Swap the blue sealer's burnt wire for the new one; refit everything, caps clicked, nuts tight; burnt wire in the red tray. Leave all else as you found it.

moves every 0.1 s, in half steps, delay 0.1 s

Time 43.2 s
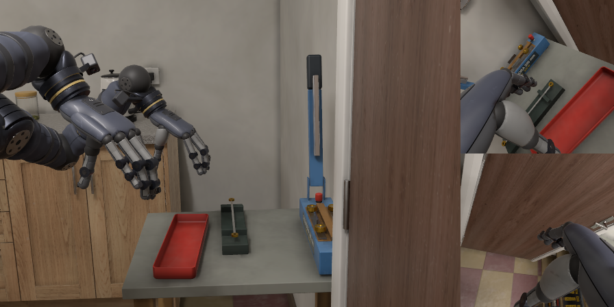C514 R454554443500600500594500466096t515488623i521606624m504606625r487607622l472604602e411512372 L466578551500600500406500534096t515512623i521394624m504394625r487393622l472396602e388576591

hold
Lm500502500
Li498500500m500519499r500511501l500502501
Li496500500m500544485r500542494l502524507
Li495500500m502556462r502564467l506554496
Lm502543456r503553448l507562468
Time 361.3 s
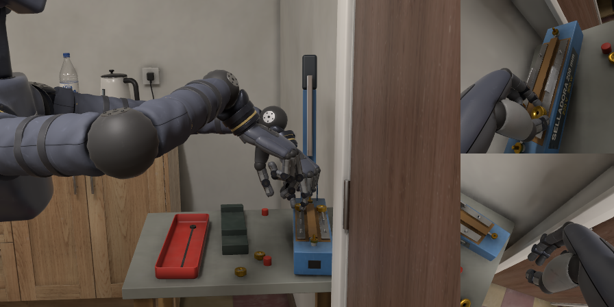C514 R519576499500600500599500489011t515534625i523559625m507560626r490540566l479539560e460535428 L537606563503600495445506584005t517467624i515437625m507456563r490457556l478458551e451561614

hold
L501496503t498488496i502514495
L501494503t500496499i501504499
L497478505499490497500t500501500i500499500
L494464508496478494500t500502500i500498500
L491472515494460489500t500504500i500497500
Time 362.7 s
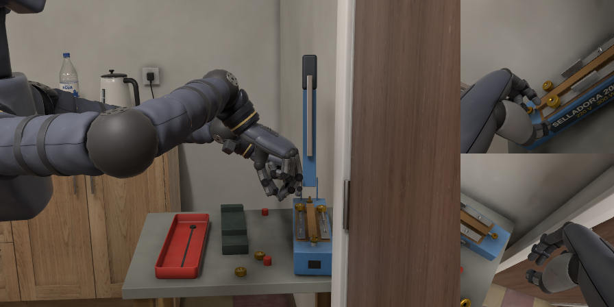C514 R518575499500600500599500489011t515534625i523559625m507560626r490540566l479539560e460535428 L532601569530595496406530514016t516474624i515432625m507455571r490459562l479462557e437571632

Lr500500502l500500502
Lm500500502l500500501
Lt500492500
Lt504471494
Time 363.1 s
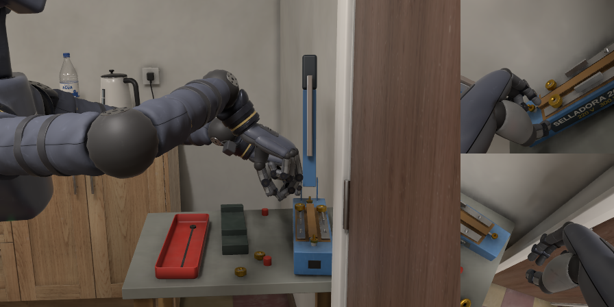C514 R518576499500600500599500489011t515534625i523559625m507560626r490540566l479539560e460535428 L532601569531595496406531511016t516474624i515432625m507456573r490459565l478461560e437572631

Lt507458482
Lt509457474
Lt507470476
hold
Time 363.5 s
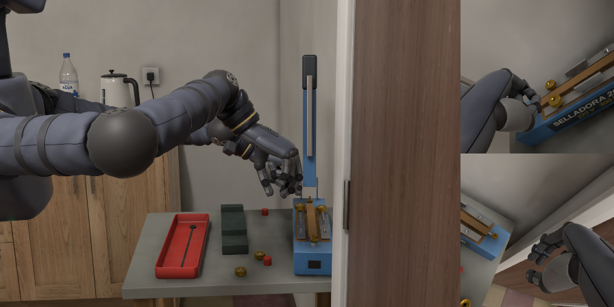C514 R518576499500600500599500489011t515534625i523559625m507560626r490540566l479539560e460535428 L532601569531595496406531511000t523433608i515429626m507456574r490459565l478461560e437572631

hold
Lt500493492
hold
hold
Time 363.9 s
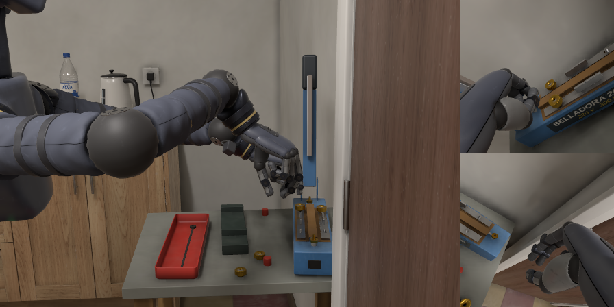C514 R518576499500600500599500489011t515534625i523559625m507560626r490540566l479539560e460535428 L532601569531595496406531511000t525427602i515427626m507455574r490459565l478461560e437572631

hold
hold
L501512498
L503524499
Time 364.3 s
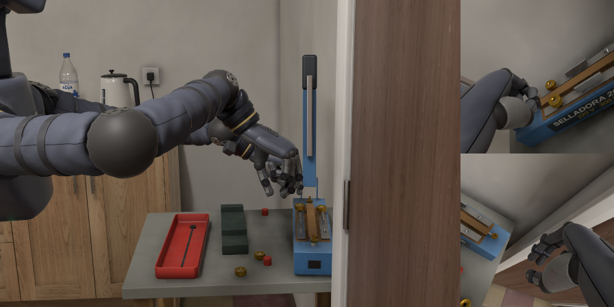C514 R518576499500600500599500489011t515534625i523559625m507560626r490540566l479539560e460535428 L532601569531595496406531511000t526427602i514427626m507456574r490459565l479461560e437572631

L501530498
L501526498
L500516496
L500508491
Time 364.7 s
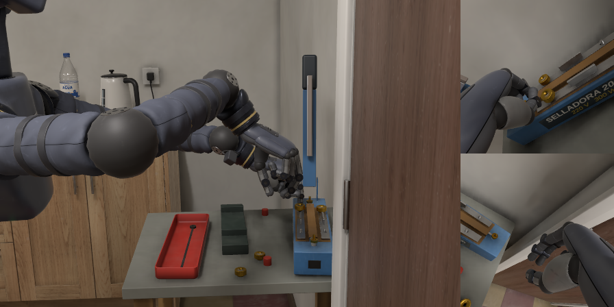C514 R518576499500600500599500489011t515534625i523559625m507560626r490540566l479539560e460535428 L532607569531595496406531511000t526427602i514427626m507456574r490459565l479461560e437575630

L509504486
L516500483i501505500
L515498476
L506498472
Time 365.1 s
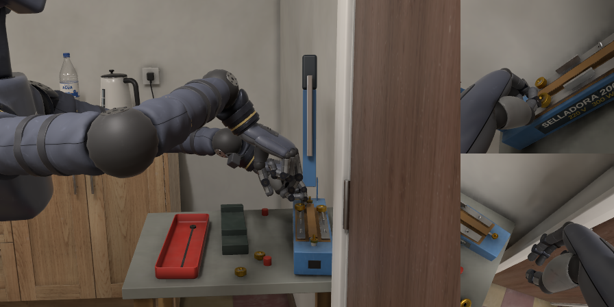C514 R518576499500600500599500489011t515534625i523559625m507560626r490540566l479539560e460535428 L535608566531595496405531511000t526426601i514426626m507456574r490459565l479461560e438575628

L496498470
L489498475
L480500482
L476500491e497498507
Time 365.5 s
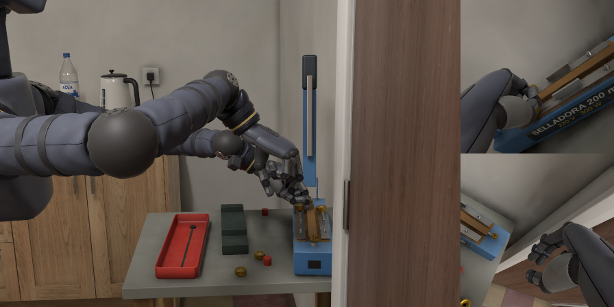C514 R518576499500600500599500489011t515534625i523559625m507560626r490540566l479539560e460535428 L534607560531595496406531511000t526426601i514425626m507456574r490459565l479461560e441576624

L472500503
L476498513
L483500523
L493500530
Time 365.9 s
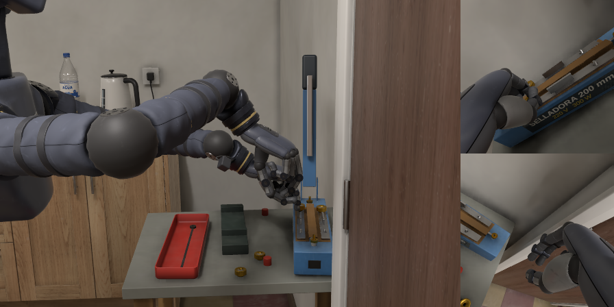C514 R518576499500600500599500489011t515534625i523559625m507560626r490540566l479539560e460535427 L529607560531595496406531512000t526426601i515426626m507456574r490459565l479461560e439576627

L504500535502498501500
L513502535
L523502526
L530500516
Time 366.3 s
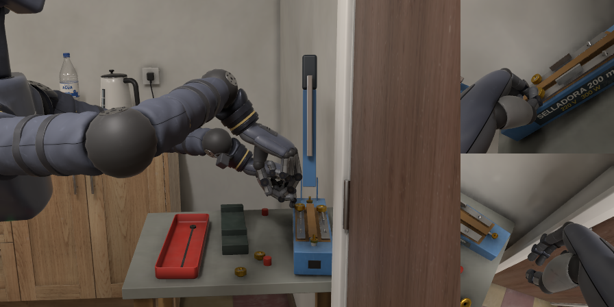C514 R518575499500600500599500489011t515534625i523559625m507560626r490540566l479539560e460535428 L529607566531595497406531512000t527427601i515431625m507456574r490459565l479461560e436576630

L531500499
L526500486
L518498475
R499500497 L508498468
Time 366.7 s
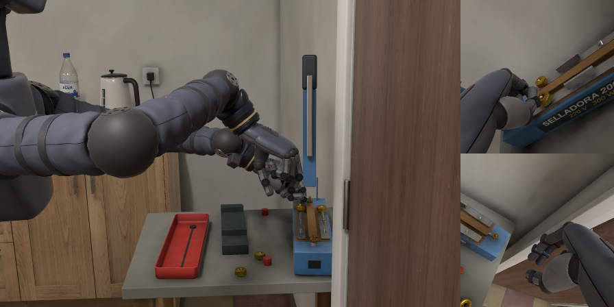C514 R518576499500600500599500489011t515534625i523559625m507560626r490540566l479539560e460535428 L535608566530595497405530511000t526426600i514427626m507456574r490459565l479461560e438575628

L499498469
R498498499 L489498471
L479498479
L473498487
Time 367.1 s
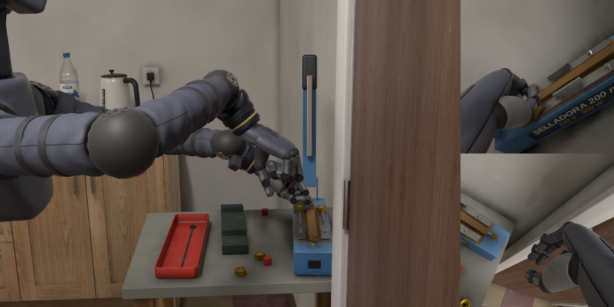C514 R519576499500600500599500489011t515534625i523559625m507560626r490540566l479539560e460535427 L534608560530595497405531511000t526425600i514425626m507456574r490459565l479461560e441576624

L473500501
L474500512e488496521
R499500502 L483500523
L493500530
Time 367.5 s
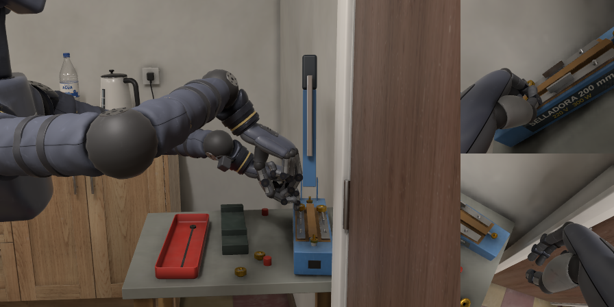C514 R518575498500600500599500489011t515534625i523559625m507560626r490540566l479539560e460535427 L529608560531595497406531512000t527425600i514427626m507456574r490459565l479461560e439576627

L505500533
L514500533
L522500523
L530500516
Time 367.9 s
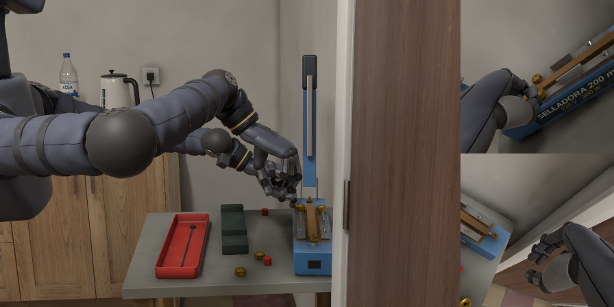C514 R518575499500600500599500489011t515534625i523559625m507560626r490540566l479539560e460535428 L529607566531595497406531512000t527426600i515431625m507456574r490459565l479461560e436576630

L529500498
L526500486
L517498477
L507498470
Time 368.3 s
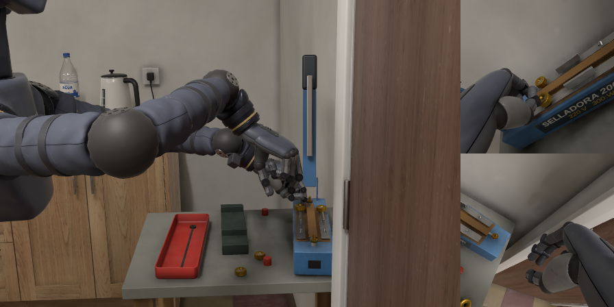C514 R518576499500600500599500489011t515534625i523559625m507560626r490540566l479539560e460535428 L535608566530595497405530511000t526425600i514428626m507456574r490459565l479461560e439575628

L497498468
L489498471
L479498479
L473498487
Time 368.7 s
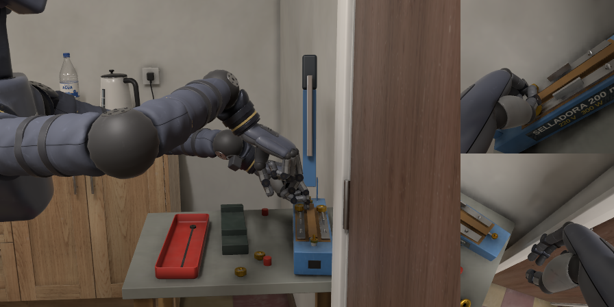C514 R519576499500600500599500489011t515534625i523559625m507560626r490540566l479539560e460535428 L534608560530595497405531511000t526424599i514425626m507456574r490459565l479461560e441576624

L472500503
L475500511e488494521
L486500511e491494515
hold
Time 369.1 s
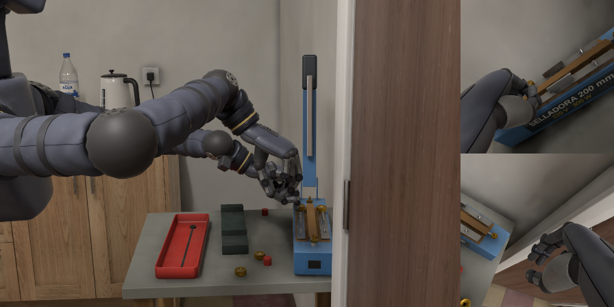C514 R518575499500600500599500489011t515534625i523559625m507560626r490540566l479539560e460535427 L529607560531595497406531512000t527425599i514427626m507456574r490459565l479461560e439576627

hold
hold
L499502517
L498502528
L504502535
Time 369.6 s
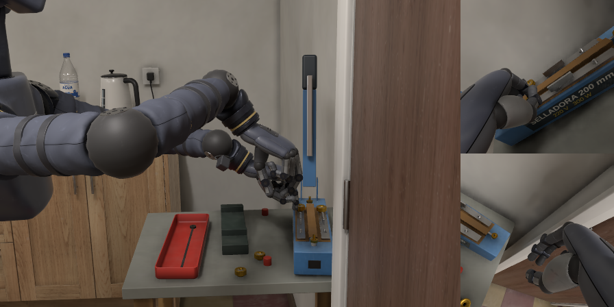C514 R518576499500600500599500489011t515534625i523559625m507560626r490540566l479539560e460535427 L528607561531595496406531512000t527425599i515428626m507456574r490459565l479461560e438576628

L514502533
L522502523
L528500515
L520500505
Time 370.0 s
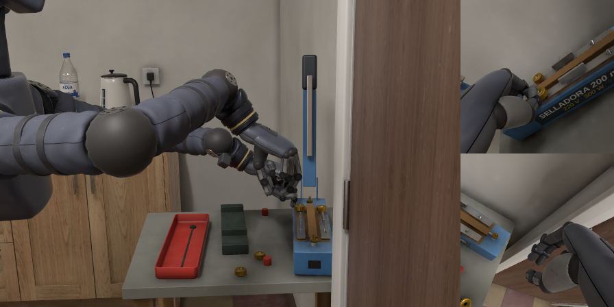C514 R518575499500600500599500489011t515534625i523559625m507560626r490540566l479539560e460535428 L530608567531595497406531511000t527425600i514431625m507456574r490459565l479461560e436575630

hold
hold
hold
L510498492
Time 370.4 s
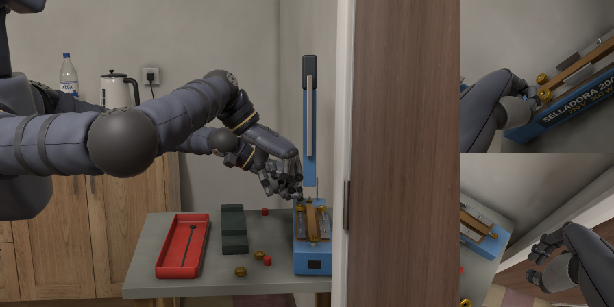C514 R518576499500600500599500489011t515534625i523559625m507560626r490540566l479539560e460535428 L532608568530595497405531511000t526425599i514429626m507456574r490459565l479461560e437575630

L520500485
L515500476
L507498470
L497498468
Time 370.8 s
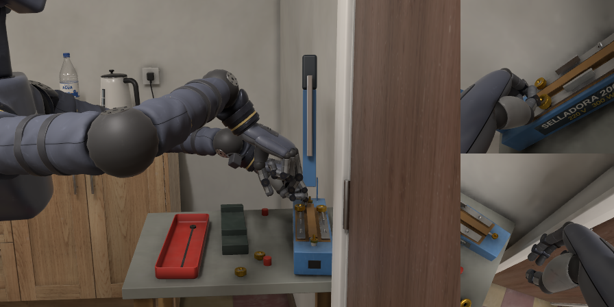C514 R518576499500600500599500489011t515534625i523559625m507560626r490540566l479539560e460535428 L535608566530595497405531511000t526425599i514427626m507456574r490459565l479461560e439575627

L488498473
L479500479
L474500490
L472500503e490498517
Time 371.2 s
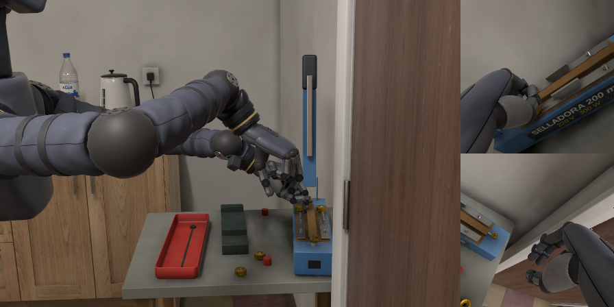C514 R519576499500600500599500489011t515534625i523559625m507560626r490540566l479539560e460535427 L534607560531595497405531511000t527424599i514425626m507456574r490459565l479461560e441576624

L474500512
L483500523
L493500530
L504500535
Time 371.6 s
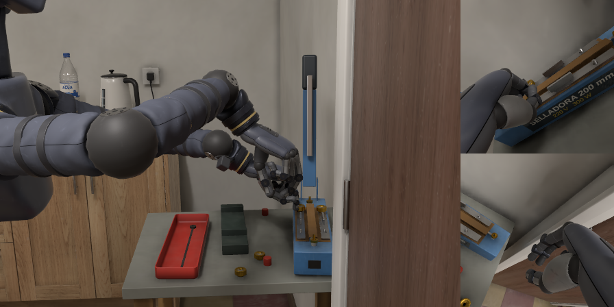C514 R518576498500600500599500489011t515534625i523559625m507560626r490540566l479539560e460535427 L528607561531595496406531512000t527424599i515428626m507456574r490459565l479461560e438576628

L513502535
L521502525
L530504516
L529504498
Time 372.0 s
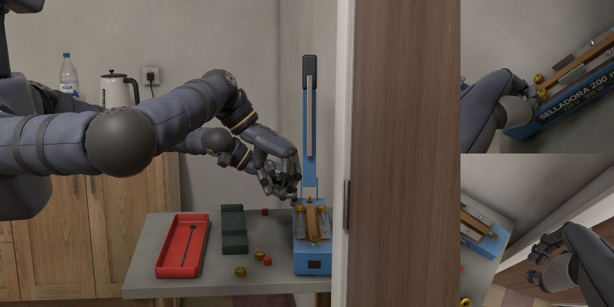C514 R518575499500600500599500489011t515534625i523559625m507560626r490540566l479539560e460535428 L529607567531595497406531511000t527425599i514431625m507456574r490459565l479461560e436575630

L526502486
L517500477
R499500497 L508498468
L498498466
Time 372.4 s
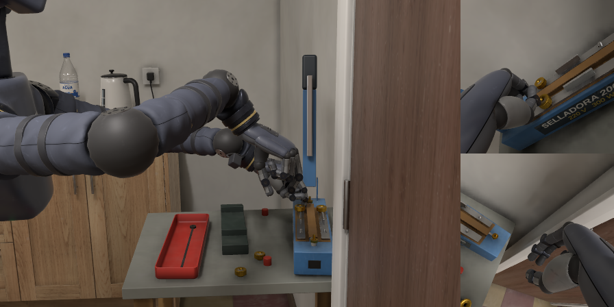C514 R518576499500600500599500489011t515534625i523559625m507560626r490540566l479539560e460535428 L535608566530595497405531511000t526424599i514427626m507456574r490459565l479461560e439575627

L489498471
L479498479
R499498502 L472498489
L472500503e490498517
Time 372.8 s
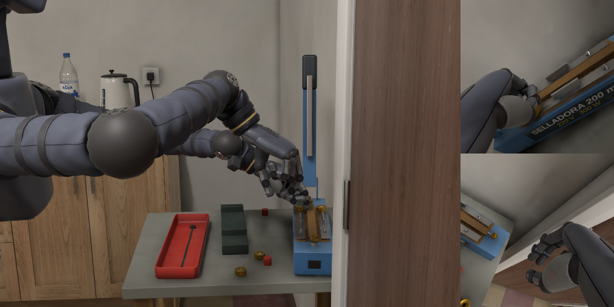C514 R519576498500600500599500489011t515534625i523559625m507560626r490540566l479539560e460535427 L533608560531595497405531511000t527424598i514426626m507456574r490459565l479461560e441576624

L476500513
L485500524
L493500530
L503500532
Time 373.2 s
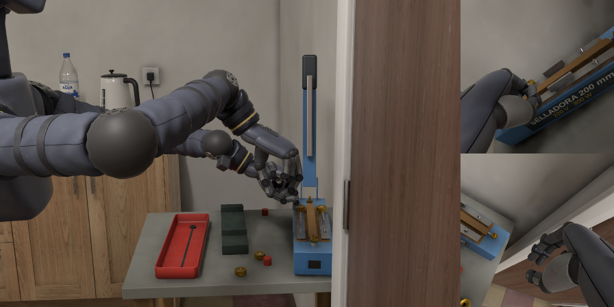C514 R518576499500600500599500489011t515534625i523559625m507560626r490540566l479539560e460535428 L528607561531595496406531512000t527424599i515428626m507456574r490459565l479461560e438576628

L513502530
L522502523
L530502516
L529502498
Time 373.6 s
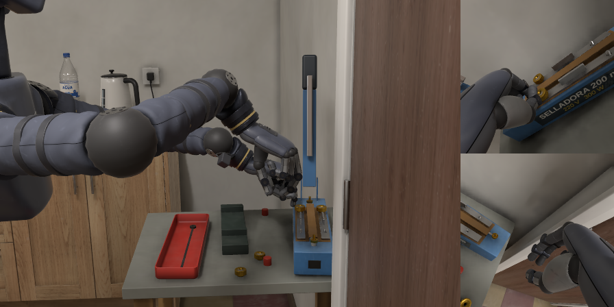C514 R518575499500600500599500489011t515534625i523559625m507560626r490540566l479539560e460535428 L530607567531595497406531511000t527425599i514431625m507456574r490459565l479461560e436575630

L526502486
L517500477
L510498469
R499500497 L498498466
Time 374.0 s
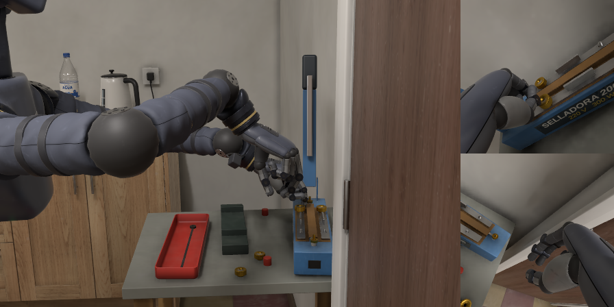C514 R519576499500600500599500489011t515534625i523559625m507560626r490540566l479539560e460535428 L535608566530595497405530511000t527424599i514428626m507456574r490459565l479461560e439575627

L487498470
L480498477
R497498501 L474498486
L471500500
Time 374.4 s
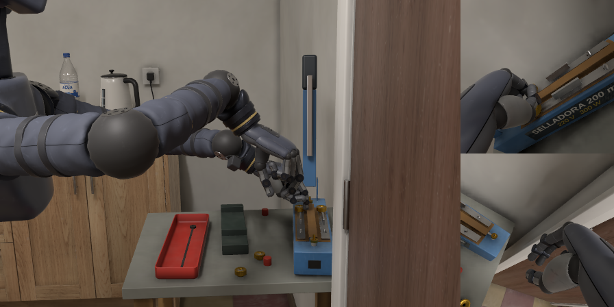C514 R519576499500600500599500489011t515534625i523559625m507560626r490540566l479539560e460535427 L534608561530595497405531511000t527423598i514425626m507456574r490459565l479461560e441576624

L476500513e487494523
L485500522e487494523
L493500530e486496520
L502502534
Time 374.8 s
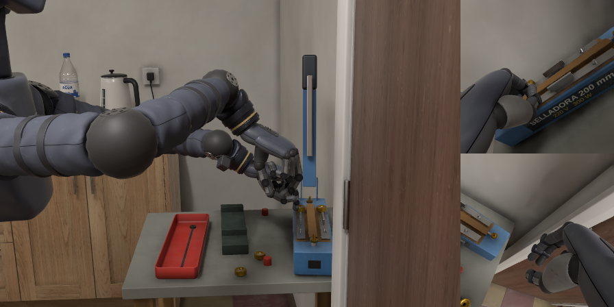C514 R518576498500600500599500489011t515534625i523559625m507560626r490540566l479539560e460535427 L528607561531595496406531512000t527424598i515428626m507456574r490459565l479461560e438576628

L513502535
L522502523
L528502515
L518502504
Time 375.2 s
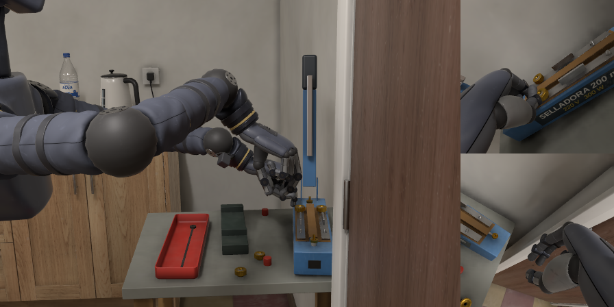C514 R518575499500600500599500489011t515534625i523559625m507560626r490540566l479539560e460535428 L530607567531595497406531511000t527424599i514430625m507456574r490459565l479461560e436575630

L507500499
hold
hold
hold
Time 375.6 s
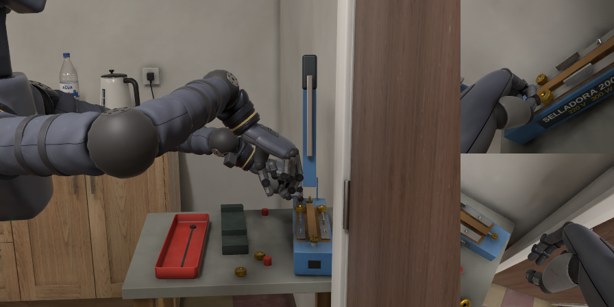C514 R518576499500600500599500489011t515534625i523559625m507560626r490540566l479539560e460535428 L532608568530595497405531511000t527424598i514429626m507456574r490459565l479461560e437575630

hold
L501500498
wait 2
L512500488
L521500479
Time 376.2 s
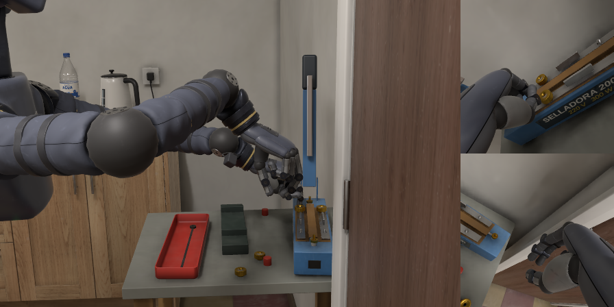C514 R518575499500600500599500489011t515534625i523559625m507560626r490540566l479539560e460535428 L532608568531595497405531511000t527424598i514429626m507456574r490459565l479461560e437575630

L516498470
L507498461
L504496471
L507490485
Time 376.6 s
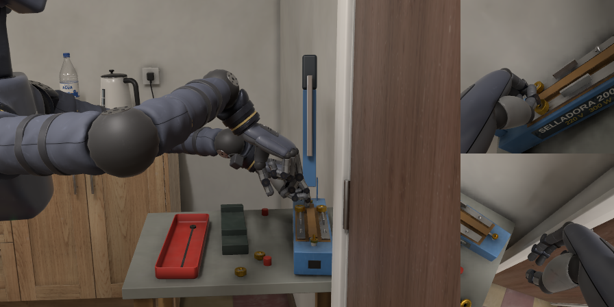C514 R519576499500600500599500489011t515534625i523559625m507560626r490540566l479539560e460535428 L536608563530595497405531511000t527423598i514426626m507456574r490459565l479461560e441575625

L508480497
L501474507
L483474532
L469478552e471484553
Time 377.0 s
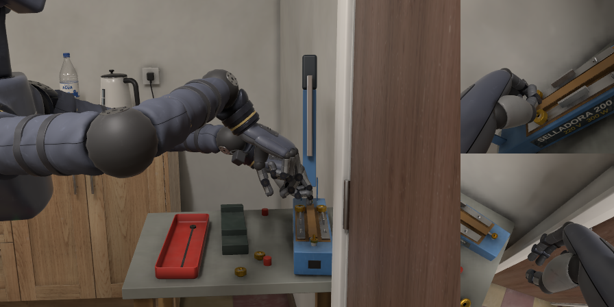C514 R518576499500600500599500489011t515534625i523559625m507560626r490540566l479539560e460535427 L537604561530595497405531511000t527424598i514428626m507456574r490459565l479461560e442573623

L477486540
L491494515
hold
L502502496
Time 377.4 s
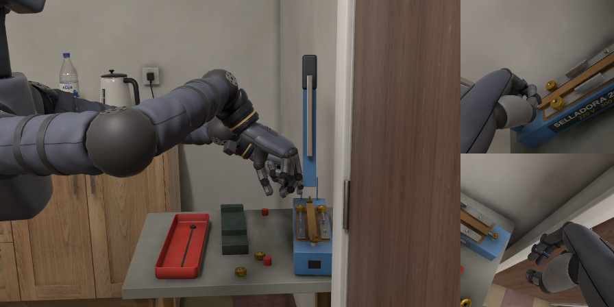C514 R518575499500600500599500489011t515534625i523559625m507560626r490540566l479539560e460535428 L532600569531595497406531511000t527424598i514428626m507456574r490459565l479461560e438571631

hold
hold
L499498502
L499500502
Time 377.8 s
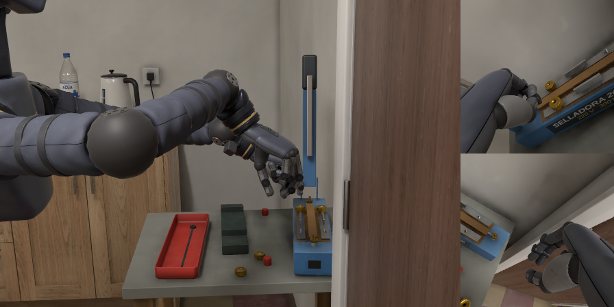C514 R518576499500600500599500489011t515534625i523559625m507560626r490540566l479539560e460535428 L532601569531595497406531511000t527424598i514428626m507456574r490459565l479461560e438571631

L499500502
hold
hold
L508498493498478508500t495515513m499501501r500501501
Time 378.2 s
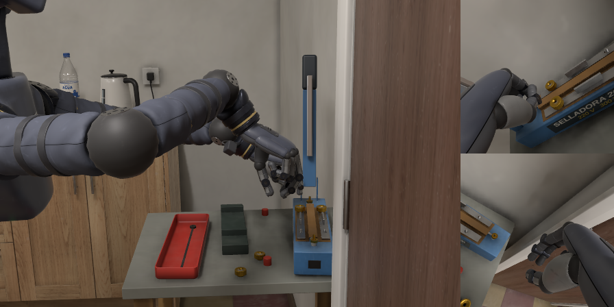C514 R518576499500600500599500489011t515534625i523559625m507560626r490540566l479539560e460535428 L532601569531595497406531511000t527424598i514428626m507456574r490459565l479461560e438571631

L516498483497454516500t489548526
L524496476494436523500t492547525i501502500
L528496473495426526500t492539515i500501500
L523496478495432524500t496517504e556472389
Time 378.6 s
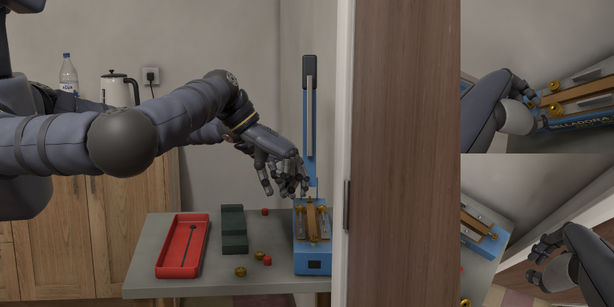C514 R518576499500600500599500489011t515534625i523559625m507560626r490540566l479539560e460535428 L536600566517598502405517475005t519464623i515431626m506457574r490460566l479461560e446571619

L516496483498446519500t497507501e539466410
L508496493499470511500e520480447
hold
hold
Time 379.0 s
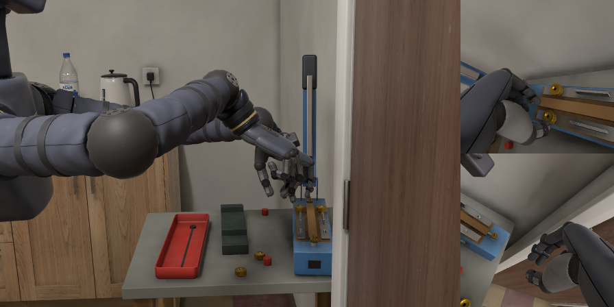C514 R518576499500600500599500489011t515534625i523559625m507560626r490540566l479539560e460535428 L538600563504600503417506445016t516475625i515431626m506457574r490460566l479461560e454566600

L500502500
L500514500
L500524500
L500526500
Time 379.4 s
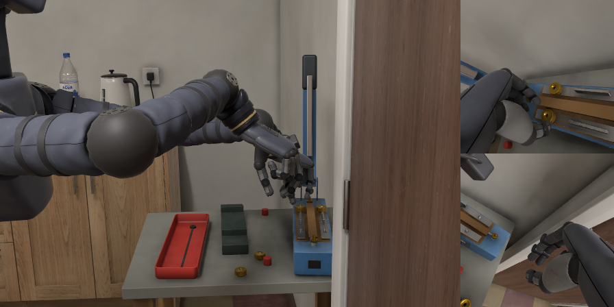C514 R518576499500600500599500489011t515534625i523559625m507560626r490540566l479539560e460535428 L538602563504600504417506445016t516475625i515431626m506457574r490460566l479461560e454566600

L500520500
L500514500
L500506500
hold
